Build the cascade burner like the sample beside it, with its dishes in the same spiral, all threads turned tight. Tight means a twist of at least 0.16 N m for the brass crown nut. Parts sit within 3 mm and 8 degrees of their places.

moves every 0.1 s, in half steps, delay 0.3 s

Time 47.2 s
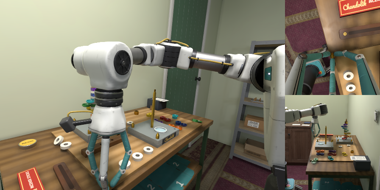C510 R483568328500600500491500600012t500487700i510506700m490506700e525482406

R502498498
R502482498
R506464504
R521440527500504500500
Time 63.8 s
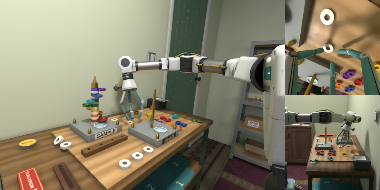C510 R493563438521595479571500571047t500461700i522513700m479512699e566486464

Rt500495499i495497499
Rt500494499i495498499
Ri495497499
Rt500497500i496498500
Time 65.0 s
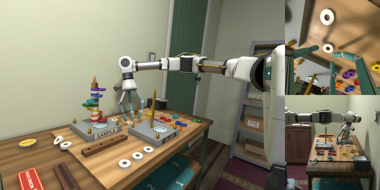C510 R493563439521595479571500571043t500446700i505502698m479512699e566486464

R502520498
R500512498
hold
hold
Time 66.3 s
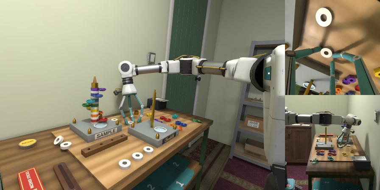C510 R493569439521595478571500571036t500455699i503502698m479512699e566489464

Rt500502500
Rt500504500
hold
Ri500499500
Ri500498500
Ri500497500
Ri500496500
R502498498i499495499
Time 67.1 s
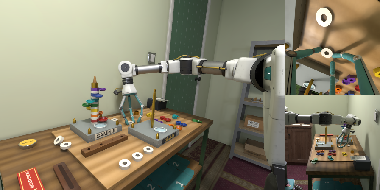C510 R493569439521595478571500571035t500457699i503503698m479512699e566489464

hold
hold
hold
R502482496
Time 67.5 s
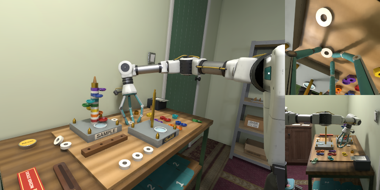C510 R493569439521595478571500571035t500456700i503501698m479512699e566489464

R502460496
R508422490
R517390483
R525366473
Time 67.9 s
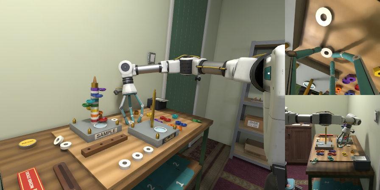C510 R493567439521595478571500571035t500456700i503501698m479512699e566488464

R533358465
R539360457e526432501
R546364454
R554368446500498498500
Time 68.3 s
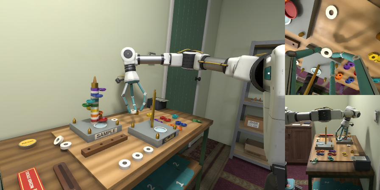C510 R497545435521595479571500571035t500456700i503501698m479512699e570478465

R562376440
R572398430
R579426425
R568462434e540480511
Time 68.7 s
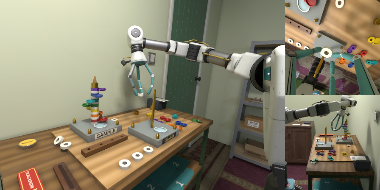C510 R506522427521596479570500571035t500456700i503501698m479512699e576466465

R550488452
R527502473
hold
hold
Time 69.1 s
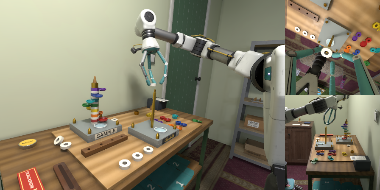C510 R518513416521596479570500571035t500456700i503501698m479512699e582461466

hold
R500508498
R500516500
R500526500
R500532500
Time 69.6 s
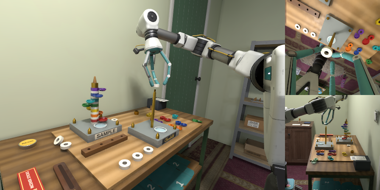C510 R519513414522595479570500571035t500456700i503501698m479512699e583462467

R502536498
R500540498
R500548498
R500562496
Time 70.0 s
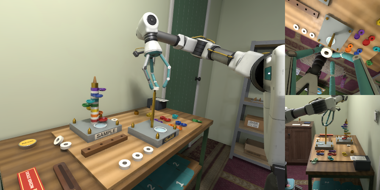C510 R519519415522595479570500571035t500456700i503501698m479512699e583464468

R500582496
R500600498e502542512
R502612498
R500612498
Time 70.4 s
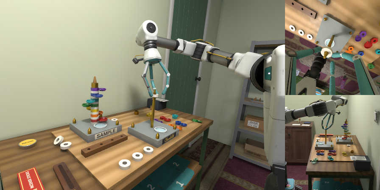C510 R519528415522595479570500571035t500456700i503501698m479512699e583470469

R502608496
R500600496
R500578496
R500550498
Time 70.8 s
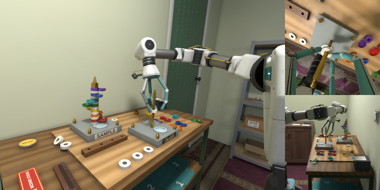C510 R519547415522595479570500571035t500456700i503501698m479512699e582478471

R502524498
hold
hold
R500498496
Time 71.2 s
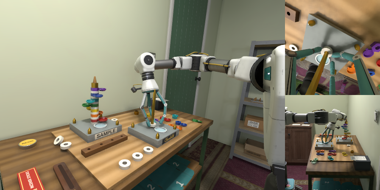C510 R519561415522595479570500571035t500456700i503501698m479512699e582484472

hold
hold
hold
Rt500492500i503502500m503499501
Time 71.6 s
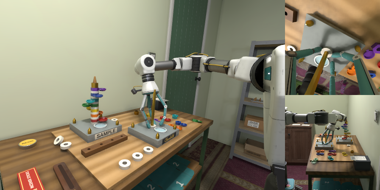C510 R519561415522595479570500571035t500456700i503501698m479512699e582484472

Rt500491500
Rt500491500
Rt500497500m503498501
Rt500501500i501501501m503498501
Rm504497500
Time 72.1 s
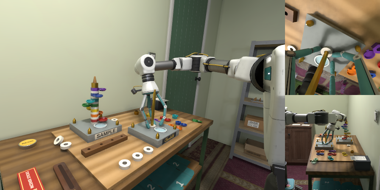C510 R519561415522595479570500571040t500449700i506502698m481511700e582484472

Ri501501501m505497499
Ri501502501m505497499
Ri502503502m505497499
Rm505497500
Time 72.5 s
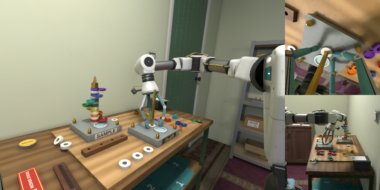C510 R519561415522595479570500571038t500448700i506503699m485509701e582484472

Ri502503502m504498500
Ri503503502
hold
R500498498i505504501
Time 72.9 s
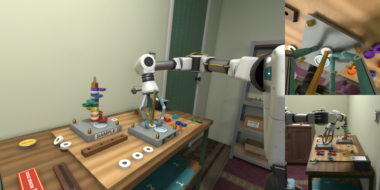C510 R519561415522595479570500571033t500449700i506504699m491505700e582484472

R500484498
R500462498i504503501e502478498
R500424498i501499500
R502390498i498498499
R502366496i497497499
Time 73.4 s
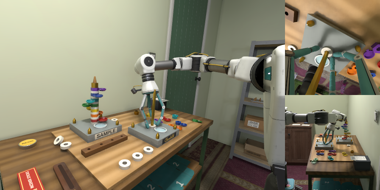C510 R519559415522595479570500571036t500449700i510507700m492505700e582482472

R500354496
R500354496e501436484
R500360498e503438482
R504384502e505448484
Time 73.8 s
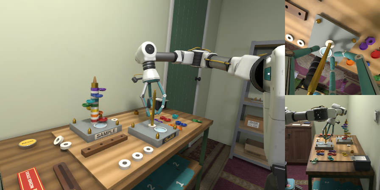C510 R519541415521595479570500571034t500449700i508505700m492505700e583473470

R508410512
R521438543500502500500
R533460577e556486514
R544498604500504500500e579494523
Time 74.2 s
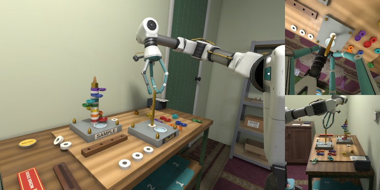C510 R520517415521595479570500571033t500449700i508504699m492505700e584463468

R548536614502504500500
R546574610502504500500
R543594602502504498500
R539608591500506498500
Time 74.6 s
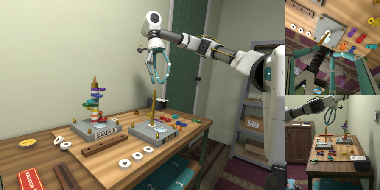C510 R525512429521595478572500570033t500449700i508504699m492505700e596462471

R535612583e551556522
R533618577502506500500e547554518
R532620571e542548513
R528620565502504502500
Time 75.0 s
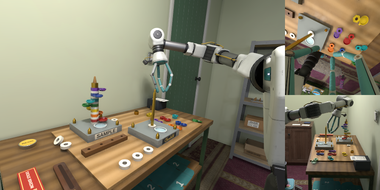C510 R532529448521595477574500568033t500449700i508504699m492505700e606472476

R526616559
R518594545
R513564530502502500500
R506530512
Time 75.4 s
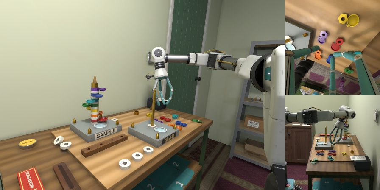C510 R538551461520595477575500566033t500449700i508504699m492505700e613481478

R502512504
hold
hold
hold
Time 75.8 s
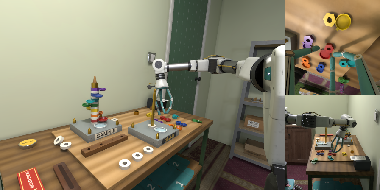C510 R540562467520595477576500565033t500449700i508504699m492505700e614484479

hold
hold
R500496496
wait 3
R500504496
R502512496
R502520496498500500500
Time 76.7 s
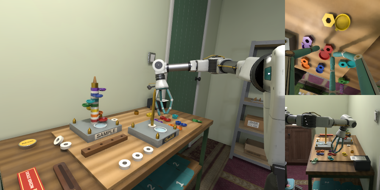C510 R540562467520595478576500565033t500449700i508504699m492505700e614484479

R502522498
R500522498
R500518498
R500512498
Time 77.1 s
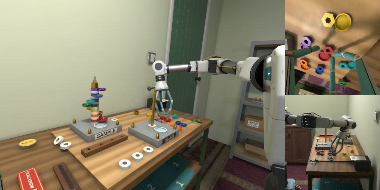C510 R540565467520595477576500565033t500449700i508504699m492505700e614486479

hold
hold
hold
Rt500508499
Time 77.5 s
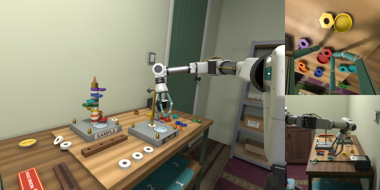C510 R540568467520595477576500565033t500449700i508504699m492505700e614487479

hold
Rt500508500
Rt500505500
Rt500505500
Rt500505500
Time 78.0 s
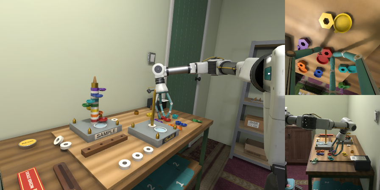C510 R540568467520595477576500565028t500457699i508504699m492505700e614487479

Rt500505500
Rt500504500
Rt500504501
hold
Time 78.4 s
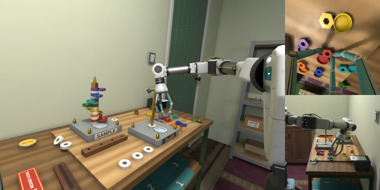C510 R540568467520595477576500565024t500462699i508504699m492505700e614487479

hold
Rt500505500m500499499
Rt500506499i500498500
R500496496t500507499i499497500m499497499
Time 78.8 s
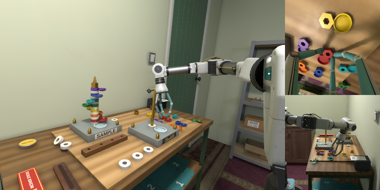C510 R540568467520595477576500565023t500464700i508505700m493505700e614487479

R500480496i499495500
R498460492500496500500e500482498
R491426478500484500500
R481398459502468500500
R470382437502452500500
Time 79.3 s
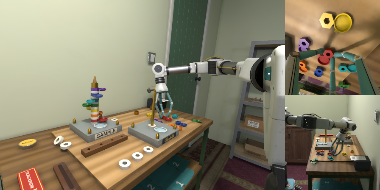C510 R540565467520595477576500565023t500466700i507505700m492505700e614486479

R463380419500442500500
R457382408500434500500e425444479
R455384402500430500500e421424469
R457386400500428500500e421406457
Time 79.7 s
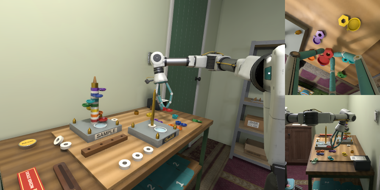C510 R536547458524595483557500582022t500466700i507505700m492505700e607477477

R458388396500426500500e426384441
R456396394500428500500e424388431
R452404390500432500500e429390422
R446426386500442500500e425418423
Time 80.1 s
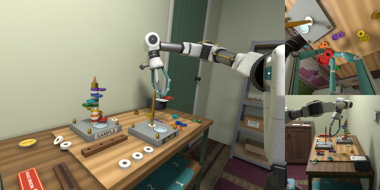C510 R528527442529596495517500599022t500466700i507505700m492505700e592461470

R444450388500450500500e422446429
R451480408500466500500e432478448
R464498435498478500500e451494466
R481502465e474502485
